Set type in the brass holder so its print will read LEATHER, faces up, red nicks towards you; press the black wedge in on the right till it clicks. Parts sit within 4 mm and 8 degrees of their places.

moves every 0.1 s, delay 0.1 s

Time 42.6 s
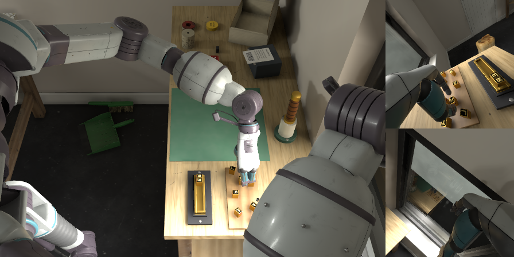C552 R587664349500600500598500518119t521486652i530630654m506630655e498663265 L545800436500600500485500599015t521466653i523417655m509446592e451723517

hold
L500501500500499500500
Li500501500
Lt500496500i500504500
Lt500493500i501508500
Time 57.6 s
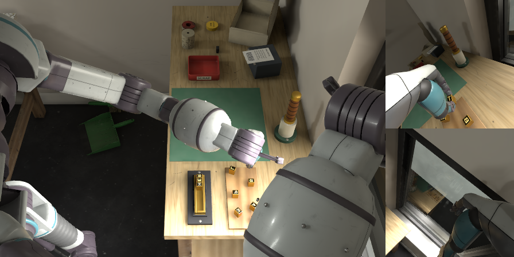C552 R588664349500600500598500518119t521486652i530630654m506630655e498663265 L552791446500600500477500403004t521459652i524425654m509445579e452751485

L498496498500504500500
L494494496501508500500
L487494493501512499500
L481496491501515499500
L478498489501517499500
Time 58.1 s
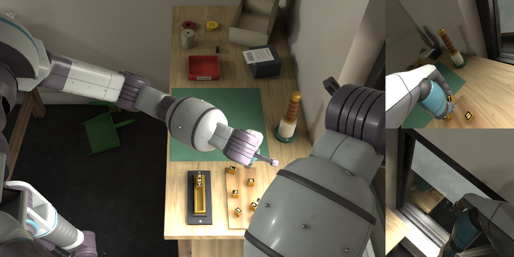C552 R588664349500600500598500518119t521486652i530630654m506630655e498663265 L548789444501600501465501406004t521459652i524425654m509445579e448751490

L478498488502517499500e486497521
L477498487502517499500
L477498487501518499500t504480494m500499500
L477499488500518499500
L477499488501518499500
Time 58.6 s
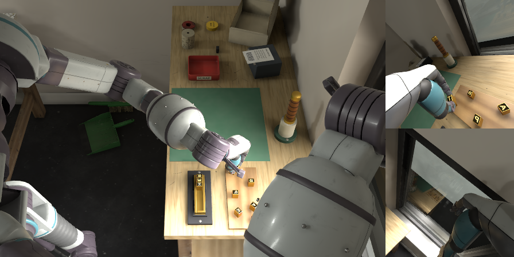C552 R588664349500600500598500518119t521486652i530630654m506630655e498663265 L536788437504600504436506423004t522459652i524425654m509444579e440750501

L477498488501517499500e485493520
L476498488500517499500e486492521
L477498488500518499500
L476500488500518499500
L477499488500518498500
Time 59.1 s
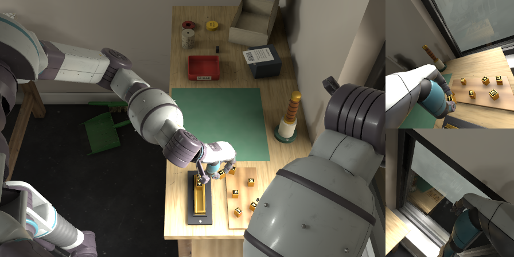C552 R588665349499600500598501518119t521486652i530630654m506630655e498663265 L524788430508600504415509448004t522459652i524425654m509444579e432747511

L477500489500518498500
L477502489500517498500e485489519
L478502489500517498500
L481504490499516499500
L485508492499514499500
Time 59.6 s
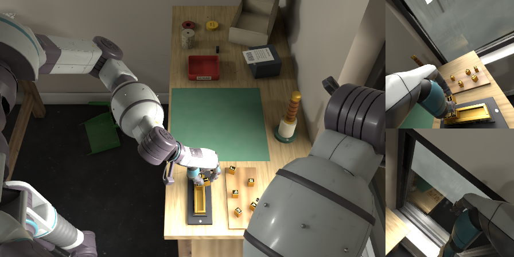C552 R587664349500600500598500518119t521486652i530630654m506630655e498663265 L512788424513599503403513478004t522459652i524425654m509444579e424742521

L491511496499510499500
L496513498499507499500
L499513500499504500500
L500511500
L501506500500500500500
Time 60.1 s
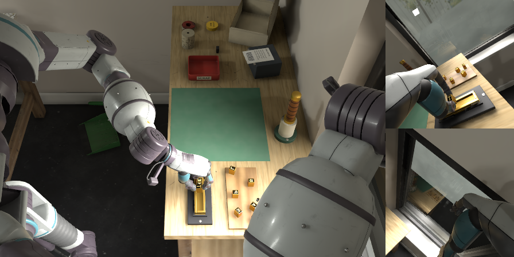C552 R587664349500600500598500518119t521486652i530630654m506630655e498663265 L509794422514599500401514492004t522459652i524425654m509444579e420741523

hold
hold
hold
L500502502
L500504504500501500500
L500505504
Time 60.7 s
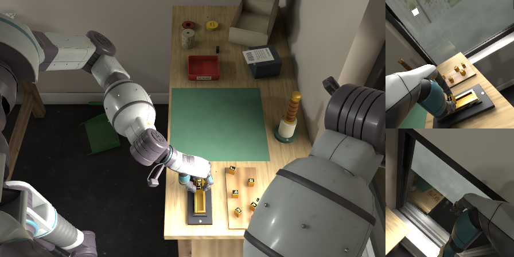C552 R588664349500600500598500518119t521486652i530630654m506630655e498663265 L509796423514599500401514492004t522459652i524425654m509444579e419741524

L500504501
L500503499500500502500e504498500
L500501499500500504500
L502501500500500506500
L503503500500500507500
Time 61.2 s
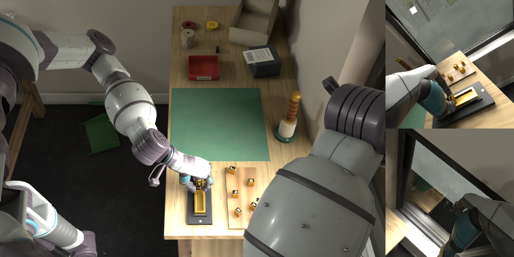C552 R587664349500600500598500518119t521486652i530630654m506630655e498663265 L509797423510599500401510493004t522459652i524425654m509444579e421740524

L503503501500500506500
L502503501500500505500
L502502502
L501501502
L500500503
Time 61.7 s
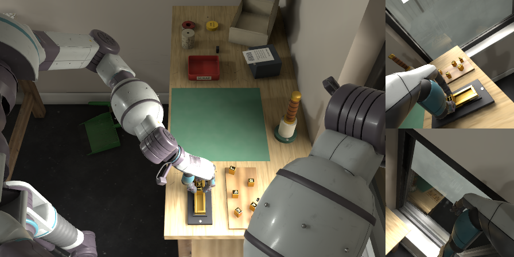C552 R588664349500600500598500518119t521486652i530630654m506630655e498663265 L509799424502600500400502493004t522459652i524425654m509444579e423740523

hold
L501500501
hold
hold
L500500501t502484495i502514496
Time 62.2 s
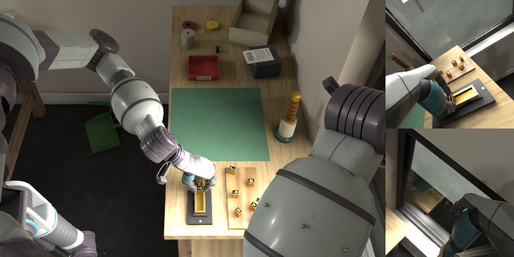C552 R587664349500600500598500518119t521486652i530630654m506630655e498663265 L509799424502600500400502493004t522459653i524425654m509444579e423739523

Lt501495499i501505499
Lt500501500i500500499
Li500500499
Lt500501500i500499500
hold
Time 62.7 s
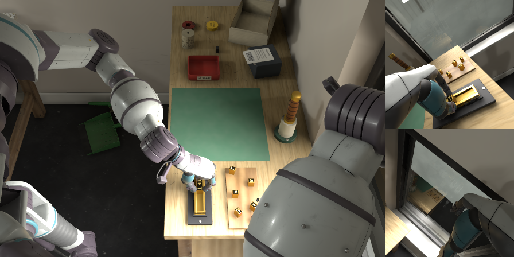C552 R588664349500600500598500518119t521486652i530630654m506630655e498663265 L510799425502600500400502493008t523461653i524423654m509444579e423739523

Lt500502500i500498500
Lt500503500
hold
Lt499503500i499498500m500501506
Li499498501m500500507
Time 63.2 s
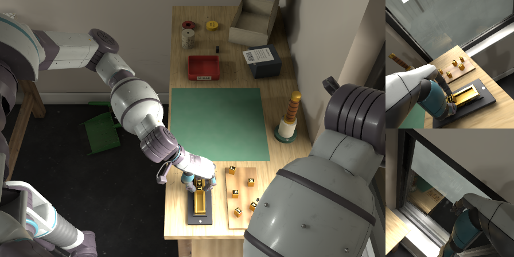C552 R588664349500600500598500518119t521486652i530630654m506630655e498663265 L509799425502600500400502493012t522465653i524421654m509444580e423739523

Li499497501m500500507
Lm500499505
L500497500m500500503
L501493500t499501500i499499500m500500503
L502486499
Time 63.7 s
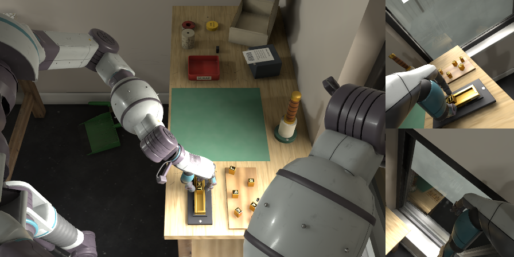C552 R588664349500600500598500518119t521486652i530630654m506630655e498663265 L510798425502600500400502493015t522466653i523417655m509444589e423739523

L505481498500501500500t500501500m500500502
L514482496500506500500m500500502e515488502
L525486493500512501500
L535491491500517501500m500501502
L540495489499519501500
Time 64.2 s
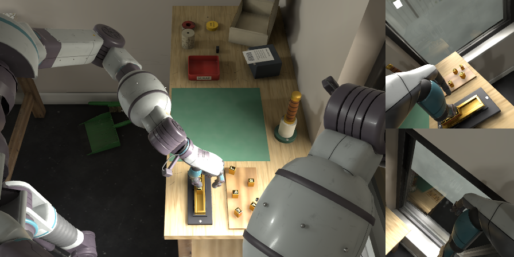C552 R587664349500600500598500518119t521486652i530630654m506630655e498663265 L519790422501600501400501508015t521467653i523417655m509445592e431734523

L541498488499520500500
L542499488499520500500e529484493
L542500488499520500500e531483491
L542499488499519500500e531484488
L538500490499517500500e528487487
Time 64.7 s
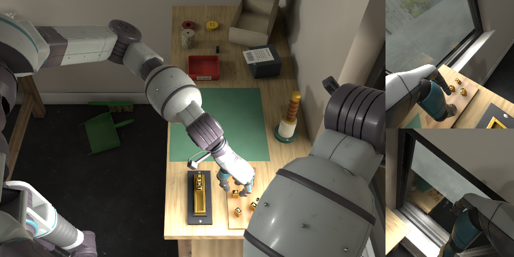C552 R587664349500600500598500518119t521486652i530630654m506630655e498663265 L541790415500600501410500543015t521467653i523417655m509446593e447726518

L533501491499515500500e524488487
L524506493499512500500e518493489
L516509496500509499500
L507512498
L503510499
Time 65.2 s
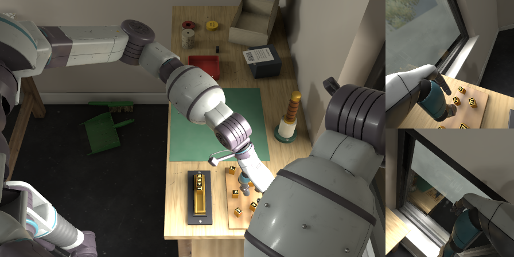C552 R588664349500600500598501518119t521486652i530630654m506630655e498663265 L552793412500600501420499560015t521467653i523417655m509446593e456723513

L500506500499500500500
L499503500
hold
hold
L502505497
L502509494500499500500
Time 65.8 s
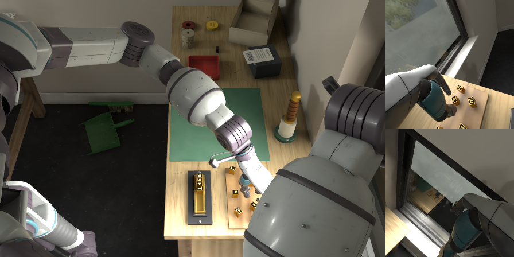C552 R588664349500600500598500518119t521486652i530630654m506630655e498663265 L553795412500600500420500560015t521467653i523417655m509446593e456724512

L501512495
L501511498
L501510500
L500509500
hold
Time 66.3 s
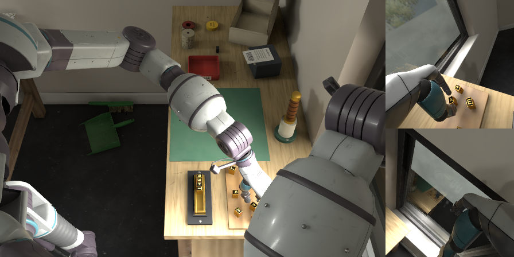C552 R588664349500600500598500518119t521486652i530630654m506630655e498663265 L553801410499600500419500559015t521467653i523417655m509446593e456727509

hold
hold
Lt500499500i500502500
Lt500496500i501505500
Lt500492500i501508500
Lt500490500i501507500
